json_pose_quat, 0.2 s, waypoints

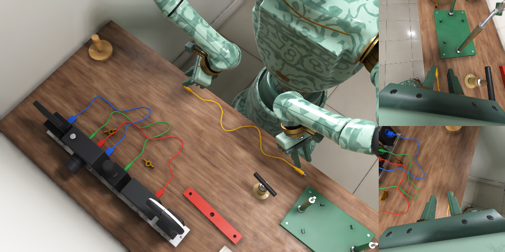R 410 -214 127, 29 -50 -82, -87 -49 -1, 28. L 392 234 113, 17 55 -82, 95 -31 -1, 28. Base. Camera 862 254 1268, -26 -28 -92, -66 75 -4
{"right": {"position": [0.410, -0.214, 0.127], "rotation": [0.148, 0.822, -0.484, 0.262], "gripper": 0.028}, "left": {"position": [0.392, 0.234, 0.113], "rotation": [0.184, -0.773, -0.557, -0.242], "gripper": 0.028}, "base": [0.000, 0.000, 0.000]}

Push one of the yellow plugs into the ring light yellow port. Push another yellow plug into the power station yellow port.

{"right": {"position": [0.400, -0.215, 0.092], "rotation": [0.186, 0.741, -0.600, 0.236]}, "left": {"position": [0.386, 0.235, 0.081], "rotation": [0.208, -0.708, -0.638, -0.222]}}
